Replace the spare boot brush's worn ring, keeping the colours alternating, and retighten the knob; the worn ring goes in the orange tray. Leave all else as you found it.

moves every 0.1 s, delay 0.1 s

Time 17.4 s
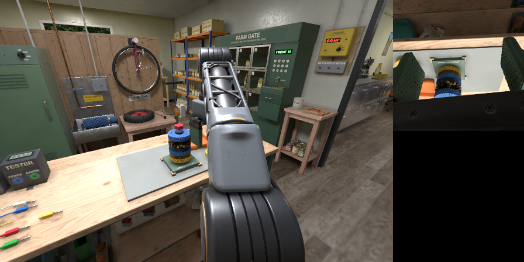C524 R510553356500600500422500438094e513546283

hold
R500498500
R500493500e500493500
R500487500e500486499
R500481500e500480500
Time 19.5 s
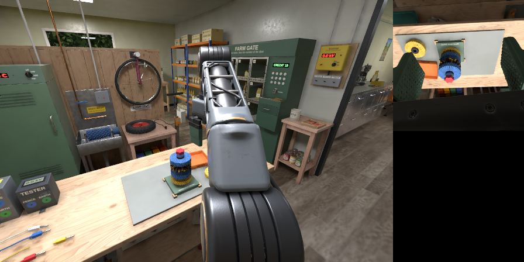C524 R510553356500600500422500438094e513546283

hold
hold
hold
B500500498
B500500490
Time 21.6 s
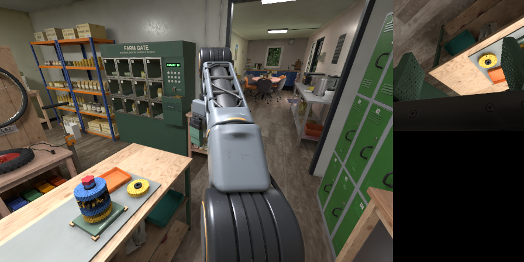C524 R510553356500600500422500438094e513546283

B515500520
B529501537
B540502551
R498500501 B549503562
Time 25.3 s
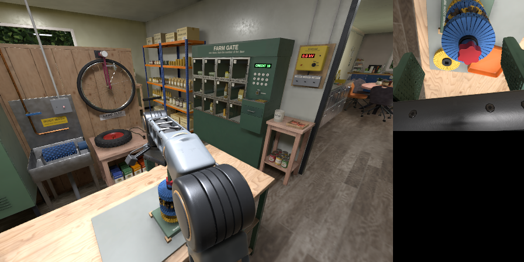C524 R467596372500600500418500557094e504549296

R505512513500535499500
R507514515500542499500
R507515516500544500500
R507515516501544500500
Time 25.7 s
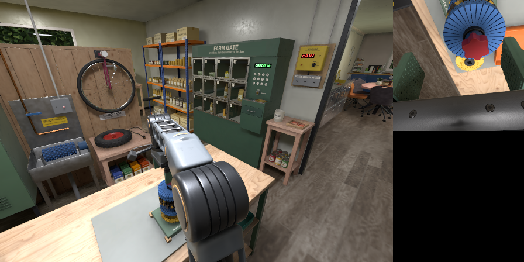C524 R470602377500600499458501591094e503550300

R507516517501543500500
R506514515500539500500
R505512512500533500500
R504508508500523499500
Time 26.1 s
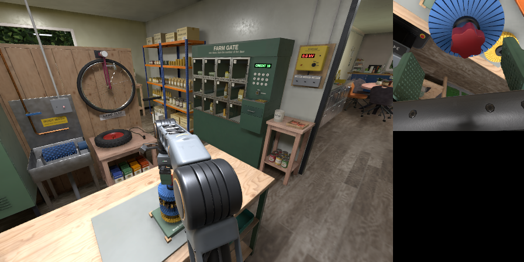C524 R472608384500600500517500599094e503552305

R502504505500514500500
R501501503500507500500
hold
hold
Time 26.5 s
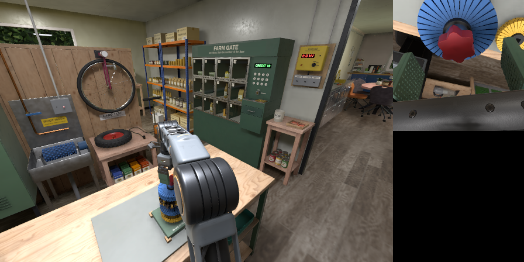C524 R473610386500600500535500594094e503552307

hold
R499506499500499500468
R499512498
R499519499
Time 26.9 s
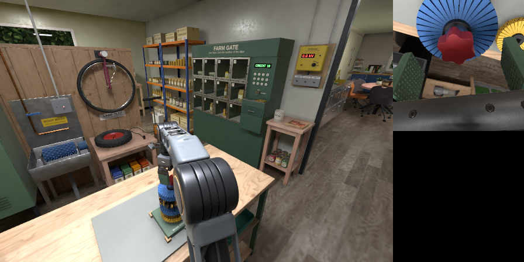C524 R473612386500600500534500594094e502552307

R499522499
R499519500
R500512500
R500505500
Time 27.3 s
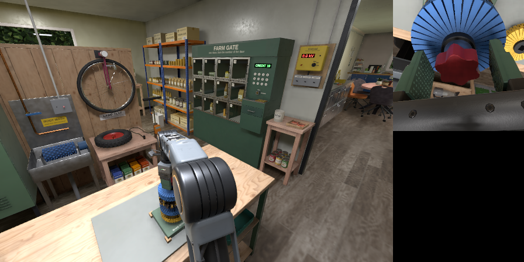C524 R473620386500600500534500594062e502553308

hold
hold
R500500500500500500468
hold
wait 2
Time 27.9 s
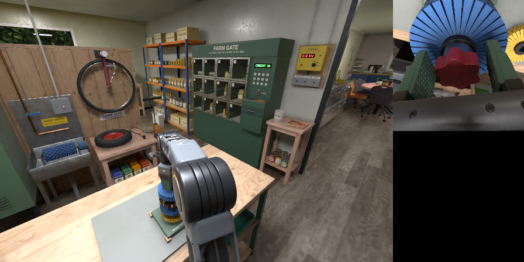C524 R473620386500600500534500594058e502553308

hold
hold
hold
hold
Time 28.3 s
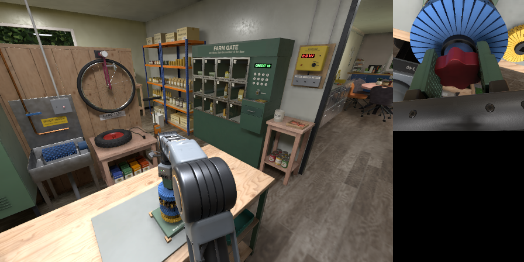C524 R473620385500600499534501594042e502553308

R500501500501500500490
R500504500
R500505500501488500500
R500505501501467500500
R500505501501451501500
R500505501501446501500
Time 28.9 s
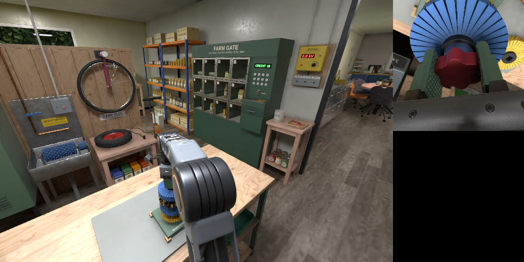C524 R473620386500600499494501600042e502553308

R500505501500445501500
R500504501500445501500
R500504501500445501500
R500504501500445501500
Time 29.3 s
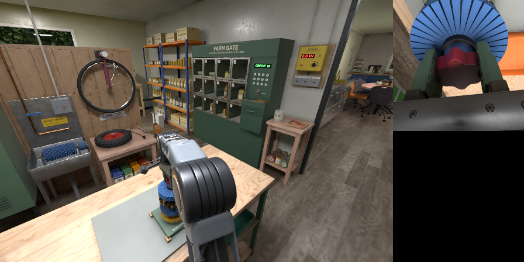C524 R473620385501600500424501565042e502553308

R500504502500445501500
R500503502499445501500
R499503502499445501500
R499503502499445501500
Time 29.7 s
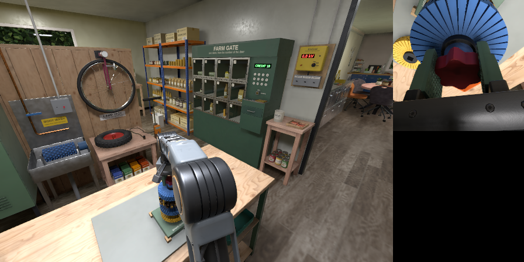C524 R473620385501600501400501491042e502553307

R499503502499445501500
R499502502499445501500
R499502502498445501500
R499502501498445501500
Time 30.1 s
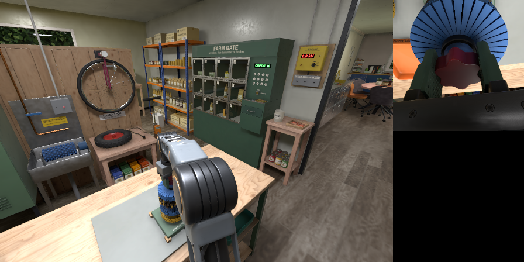C524 R473620386500600501437501422042e502552307

R499502501498445500500
R498502501498445500500
R498501501498445500500
R498501501498445500500
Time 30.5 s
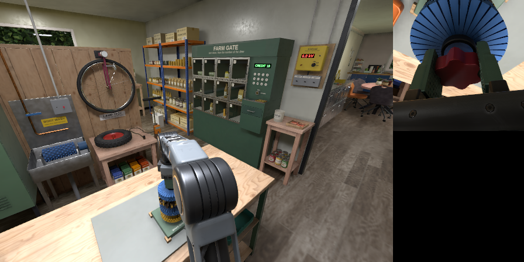C524 R473620386500600501512501401042e502552307

R498501500499445499500
R499501500499445499500
R499500500499445499500
R499500500499445499500
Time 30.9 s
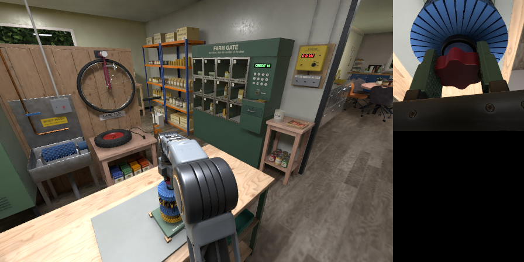C524 R473620386499600501580501440042e502553307

R499500500499445499500
R499500500500445499500
R499500500500457499500
R499500500500478499500
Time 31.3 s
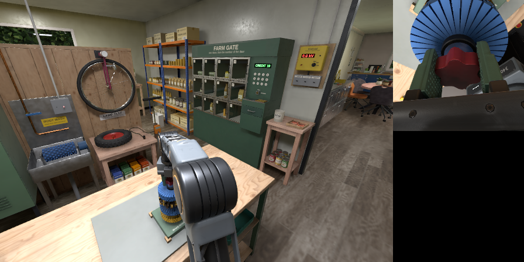C524 R473620386499600500600501509042e502553307

hold
hold
R500500500500500499518
hold
hold
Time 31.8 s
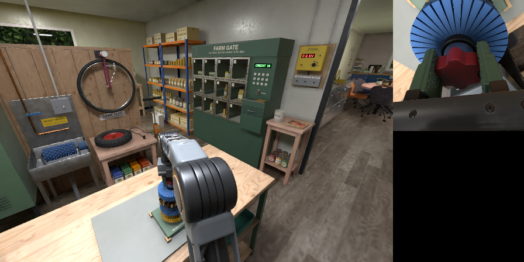C524 R473620386499600500599501515042e502553307

hold
hold
hold
R500500500500504500500
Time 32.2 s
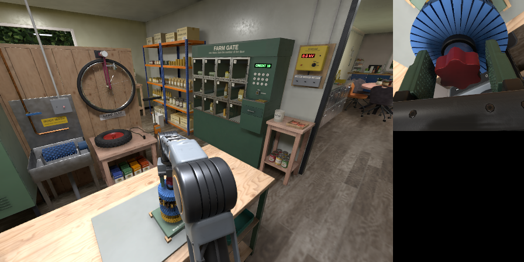C524 R473620386500600500599500515060e502553307

R500500500500523500500
R500500500500543500500
R500500500500552500500
R500500500500554500500
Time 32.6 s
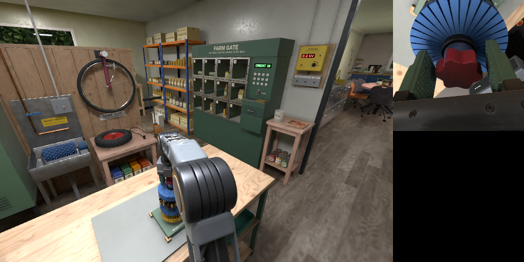C524 R473620386500600500596500473060e502553307

R500500500500554499500
R500500500500554499500
R499500500500554500500
R500500500500555500500
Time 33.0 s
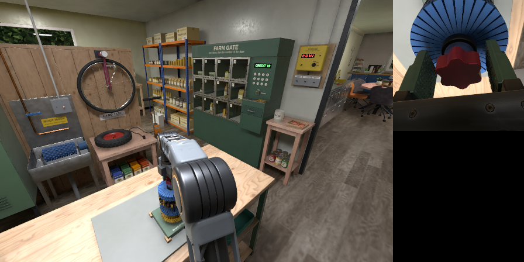C524 R473620386500600500548500412060e502553307

R500499500500555500500
R500500500500554500500
R500500500500554500500
R500500500500554500500
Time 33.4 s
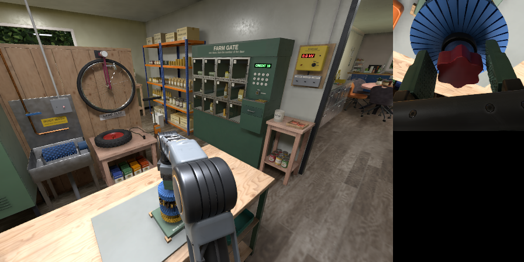C524 R473620386500600500470500405060e502553307

R500500500500555500500
R500500500500555500500
R500500500499554500500
R500500500499554500500
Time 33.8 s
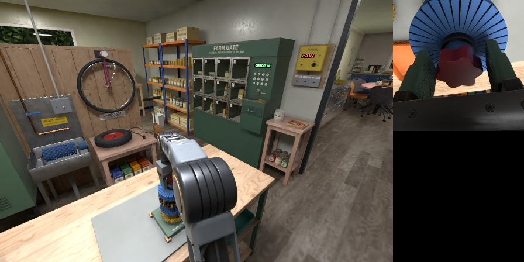C524 R473620386500600500410500456060e502553307

R500500500500554500500
R500500500500555499500
R500500499500555499500
R500500500500554500500
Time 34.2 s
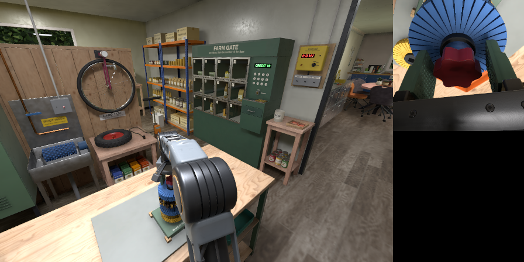C524 R473620386500600500406500534060e502553308

R500499500500554500500
R500500500500555500500
R500500500500554500500
R500500500500554500500
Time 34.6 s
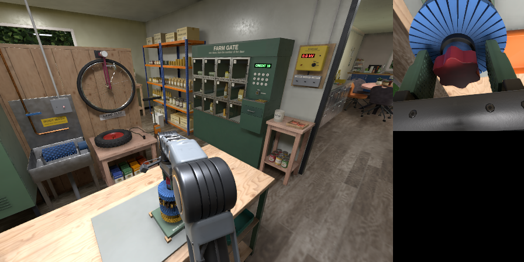C524 R473620385500600500460500591060e502553307

R500500500500555499500
R500500500500551499470
R500500500500532500500
hold
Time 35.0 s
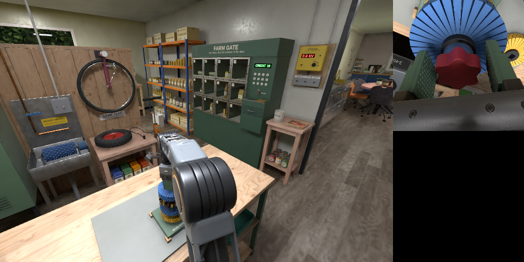C524 R473620385500600500532500595060e502553307

hold
R500500500500500500500
hold
hold
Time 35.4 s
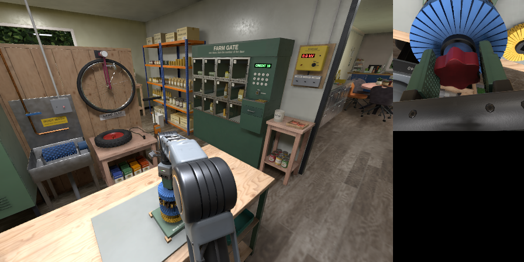C524 R473620385500600500536500593043e502553308

hold
R500500500500496500490
R500499500500478500500
R500499500500458500500
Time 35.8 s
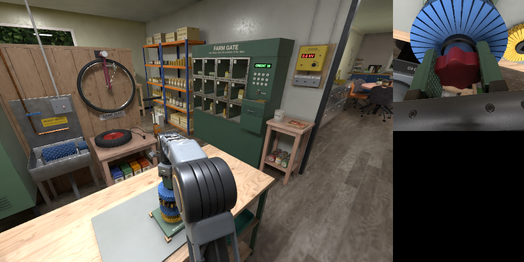C524 R473620385500600500531500595042e502553307

R500499500500447500500
R500499501500445500500
R500499501500446501500
R500499501500446501500
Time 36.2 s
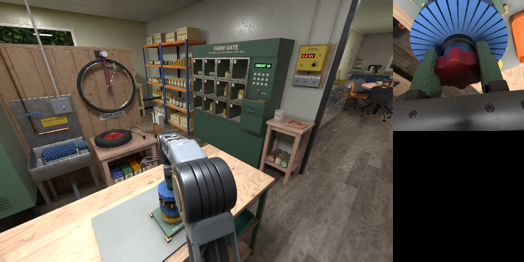C524 R473620385501600500457501590042e502553308

R500499501500446501500
R500499501500446501500
R500499501500445501500
R500499501500445501500
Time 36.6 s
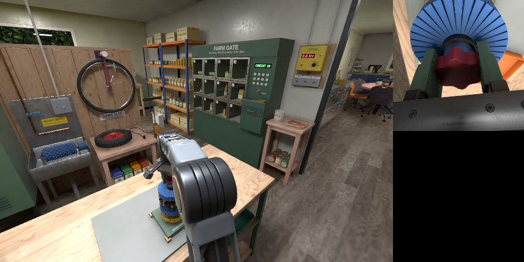C524 R473620385501600500405501532042e502553307

R499499501499445501500
R499499501499446501500
R499499501499446501500
R499499501499446501500
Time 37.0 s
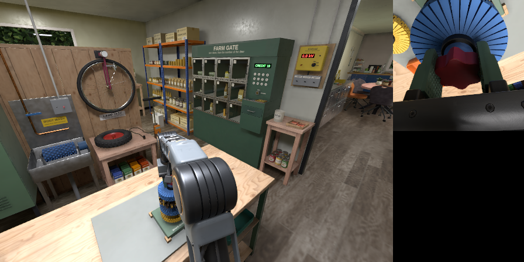C524 R473620385501600501411501454042e502552307

R499499501499445501500
R499499501499445501500
R499499501499446500500
R499499501498446500500
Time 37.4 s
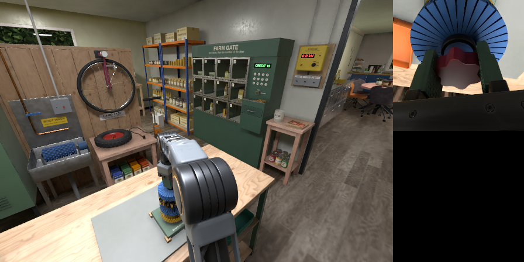C524 R473620385500600501472501404042e502552307

R499499500498445500500
R499499500499445500500
R499499500499446500500
R499499500499446500500
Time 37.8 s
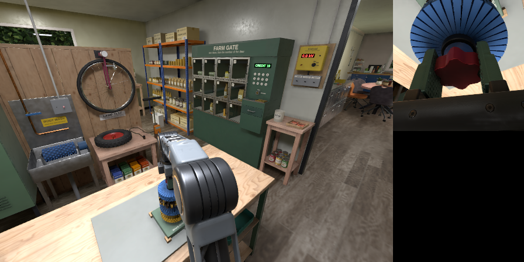C524 R473620385500600501550501414042e502552307

R499499500499446499500
R499499500499445499500
R499498500499445499500
R499497500499449499500
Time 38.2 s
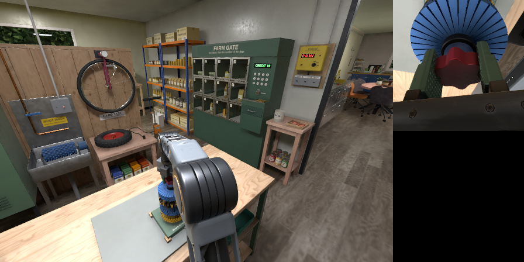C524 R473620386499600501597501476042e502553307

R500497500500468499500
R500497500500488499500
hold
hold
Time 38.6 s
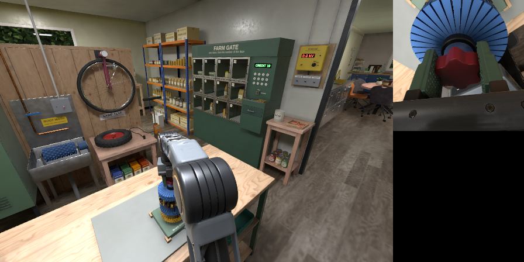C524 R473620385499600500599501515042e502553307

R500497500500500499518
hold
hold
hold
hold
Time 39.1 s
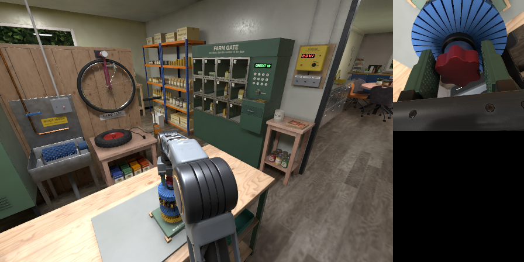C524 R473619386500600501599500515060e502553307

hold
R500500499499504500500
R500500499500523500500
R500500500500543500500
